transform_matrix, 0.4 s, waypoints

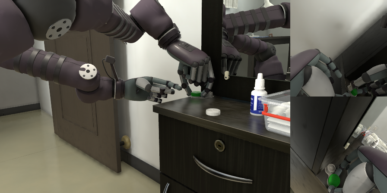R 771 -398 638, 20 0 -98, -1 -100 0, 12, tips 16 23 139, 15 61 140, 7 37 66, -9 36 58, -23 36 52. L 769 -330 641, 9 -99 -12, -100 -9 0, 22, tips 15 -15 140, 15 -69 141, 6 -35 80, -9 -32 70, -22 -32 63. Camera 92 -680 789, 81 54 -21, 55 -84 -4
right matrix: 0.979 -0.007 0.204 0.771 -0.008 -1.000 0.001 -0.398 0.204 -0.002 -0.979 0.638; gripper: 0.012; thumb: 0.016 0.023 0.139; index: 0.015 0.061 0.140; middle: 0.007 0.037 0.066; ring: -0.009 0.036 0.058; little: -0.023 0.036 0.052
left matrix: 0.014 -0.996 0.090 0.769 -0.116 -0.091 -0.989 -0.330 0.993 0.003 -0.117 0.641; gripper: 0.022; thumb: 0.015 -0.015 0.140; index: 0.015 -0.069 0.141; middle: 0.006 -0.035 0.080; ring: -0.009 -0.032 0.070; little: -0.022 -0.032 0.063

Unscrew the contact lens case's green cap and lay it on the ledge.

right matrix: 0.979 -0.007 0.204 0.771 -0.007 -1.000 0.002 -0.398 0.204 -0.003 -0.979 0.638; gripper: 0.000; thumb: 0.016 0.039 0.136; index: 0.017 0.046 0.135
left matrix: 0.014 -0.997 0.081 0.773 -0.118 -0.082 -0.990 -0.392 0.993 0.004 -0.118 0.633; index: 0.015 -0.070 0.141
